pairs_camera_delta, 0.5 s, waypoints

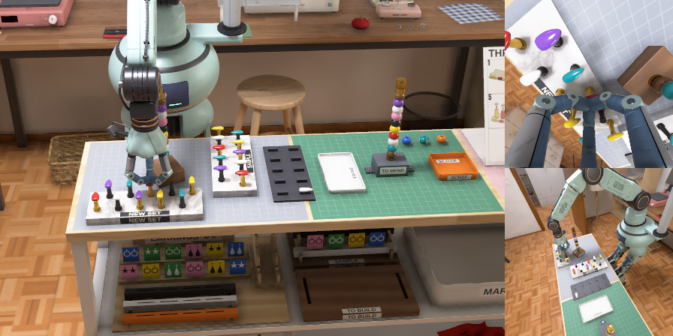R -236 33 1624, -1 84 55, 82 -31 49, 0, tips 0 -5 131, 5 3 131, -6 3 132. Base. Camera 965, 1 -84 -54

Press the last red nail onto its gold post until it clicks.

position x=+0 y=+20 z=+13 rotation rx=-0.1 ry=+0.4 rz=+0.3 grip=+23 thumb thumb_x=+0 thumb_y=+19 thumb_z=-16 index index_x=-25 index_y=-15 index_z=-28 middle middle_x=+25 middle_y=-15 middle_z=-29 | base forward=-1 left=+0 turn_left=+0.0
